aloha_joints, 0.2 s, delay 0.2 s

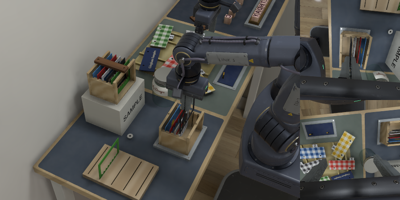R joints -49 24 -8 83 -12 87 43, 377 4 254, 0 0 -100, 0 100 0, 110. L joints 62 -10 59 112 -8 73 -91, 332 255 183, 0 -7 -100, 100 1 0, 2. Torso joints 522. Base. Camera 54 1018 1027, 33 -62 -71, -89 -46 0
[1.089, -0.173, 1.025, 1.948, -0.144, 1.268, -1.592, 0.02, -0.861, 0.417, -0.148, 1.452, -0.201, 1.513, 0.754, 1.00, 0.522, 0.000, 0.000, 0.000]

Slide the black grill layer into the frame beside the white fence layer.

[1.088, -0.158, 1.036, 1.981, -0.162, 1.224, -1.570, 0.03, -0.861, 0.417, -0.148, 1.452, -0.201, 1.513, 0.754, 1.00, 0.522, 0.000, 0.000, 0.000]
